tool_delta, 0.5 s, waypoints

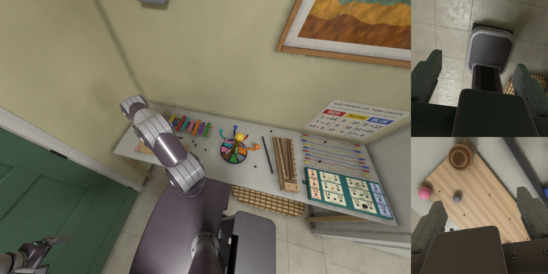R -415 803 537, -12 98 12, 70 0 72, 94. L -502 611 -100, 0 100 0, 26 0 97, 94. Base. Head -75 58. Camera 923, 0 85 53, 100 0 0

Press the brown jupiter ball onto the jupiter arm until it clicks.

R499501499500500500500 L498500499500500500500 B544500500
